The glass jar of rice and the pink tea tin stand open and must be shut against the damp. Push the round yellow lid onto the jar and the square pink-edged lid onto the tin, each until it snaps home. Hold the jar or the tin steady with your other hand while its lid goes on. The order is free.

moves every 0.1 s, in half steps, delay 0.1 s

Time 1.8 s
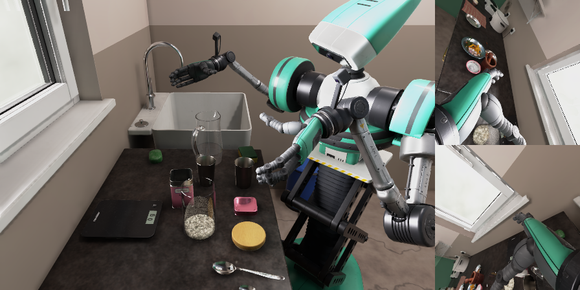C528 R478572515487511401403518515096t515464606i521629607m504631608r487631604l470623586e574617574 L522572384403516519513467594096t516535608i521372610m504372610r487375609l470380589e618625381

Rt500501501i500499501m500499501r500500501l501500500 Lt500499501i500502501m500500501r500499499l500499498
R501504490503496501500t500506506i500494505m500493505r500494505l502495506 L499510494497504499500t500493506i500506505m500507506r500505504l502505505
R502510471507492501500t500512510i500488510m500488510r500488510 L498524485495510496500t500489509i500510509m500511509l502505506
R504516447512484500500t500511509m500489509r500489509l501495505 L497546474492516493500t500495504i500502501m500502500r500506505l500501501
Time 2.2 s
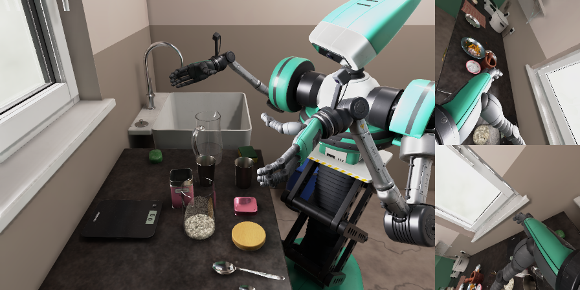C528 R478573515488512401402517514096t515465608i521628609m504628610r487629606l470622588e573616574 L522573384403516520514468594096t515534609i521373609m504372611r487372607l471380589e619626381

R508524424517478502500t500504503i500499500m500500499r500494504l501497503 L495566464487522493500t500489506i500506502m500503500r500505504l500501501
R508528413520474503500t500509504i500495501m500498499r500497502l500497503 L495576455484528493500t500500499i500503502m500503502r500504503l500501501
R509530410521472504500t500498498i500498502m500498502 L494580453484530493500t500501499i500502502m500503503e575502490
R510530407519472505500t500498499i500498502m500497503 L494582453483528494500t500503499i500501502m500502503
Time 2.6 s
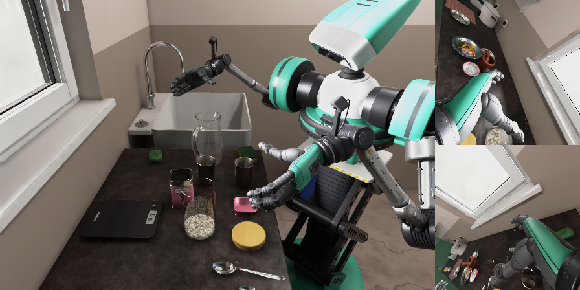C528 R480578500503523403401516501096t515476616i521619615m504621615r487619614l472616593e566613576 L521586377409524534528475593096t515524616i521380614m504378615r487379613l472383593e631629380

R510532407519472505500t500498500i500501500m500500501 L494584453482528492500t500501500
R510532407520472507500t500510504i500495502m500497501e425454506 L492584454483530494500t500499501
R511530406521472509500t500501501i500500501m500499501e420450501 L491584455481530495500i500503502m500502501
R514530407519472510500i500501500e416452490 L490584458480530497500t500488505i500507503m500505501
